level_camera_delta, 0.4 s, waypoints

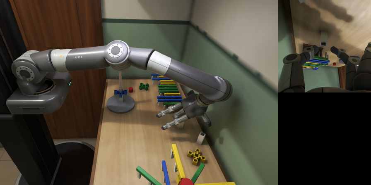R 240 578 626, -19 88 43, -92 0 -40, 36, tips 0 -31 175, 30 123 158, 0 28 178, -30 125 157. Base. Camera 675, 2 58 81, 100 -4 0

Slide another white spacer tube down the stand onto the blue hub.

R502533501501506499501t500499500i500503497m500501500r500500500
